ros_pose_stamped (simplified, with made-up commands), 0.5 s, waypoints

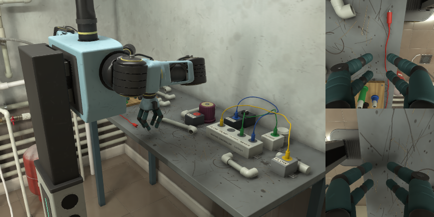R 341 106 912, -1 -2 -100, 100 2 -1, 25, tips 18 -20 131, 19 20 131, -19 20 131, -19 -20 131. L 367 336 979, 0 2 -100, -100 -1 0, 24, tips 19 20 131, 19 -20 131, -19 -20 131, -19 20 131. Base. Camera -325 -983 1511, 52 77 -38, 83 -56 -2
right_pose: {position: {x: 0.3408, y: 0.1063, z: 0.9117}, orientation: {x: 0.699, y: 0.715, z: -0.011, w: 0.004}}
right_gripper: {position: 0.0246}
right_thumb: {thumb_x: 0.0182, thumb_y: -0.0204, thumb_z: 0.1309}
right_index: {index_x: 0.0186, index_y: 0.0205, index_z: 0.1313}
right_middle: {middle_x: -0.0186, middle_y: 0.0199, middle_z: 0.1311}
right_ring: {ring_x: -0.0186, ring_y: -0.0199, ring_z: 0.1312}
left_pose: {position: {x: 0.3671, y: 0.3362, z: 0.9786}, orientation: {x: -0.709, y: 0.705, z: 0.008, w: 0.006}}
left_gripper: {position: 0.0238}
left_thumb: {thumb_x: 0.0186, thumb_y: 0.0200, thumb_z: 0.1312}
left_index: {index_x: 0.0186, index_y: -0.0200, index_z: 0.1313}
left_middle: {middle_x: -0.0186, middle_y: -0.0203, middle_z: 0.1307}
left_ring: {ring_x: -0.0186, ring_y: 0.0202, ring_z: 0.1311}
base: {forward: 0.0000, left: 0.0000, turn_left: 0.000}

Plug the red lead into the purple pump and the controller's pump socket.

right_pose: {position: {x: 0.3412, y: 0.1080, z: 0.9114}, orientation: {x: 0.699, y: 0.715, z: -0.011, w: 0.005}}
right_gripper: {position: 0.0242}
right_thumb: {thumb_x: 0.0182, thumb_y: -0.0213, thumb_z: 0.1313}
right_index: {index_x: 0.0186, index_y: 0.0205, index_z: 0.1312}
right_middle: {middle_x: -0.0186, middle_y: 0.0195, middle_z: 0.1311}
right_ring: {ring_x: -0.0186, ring_y: -0.0206, ring_z: 0.1310}
left_pose: {position: {x: 0.3673, y: 0.3380, z: 0.9779}, orientation: {x: -0.709, y: 0.705, z: 0.007, w: 0.005}}
left_index: {index_x: 0.0186, index_y: -0.0198, index_z: 0.1312}
left_middle: {middle_x: -0.0186, middle_y: -0.0206, middle_z: 0.1306}
left_ring: {ring_x: -0.0186, ring_y: 0.0198, ring_z: 0.1311}
base: {forward: 0.0007, left: 0.1154, turn_left: -0.001}
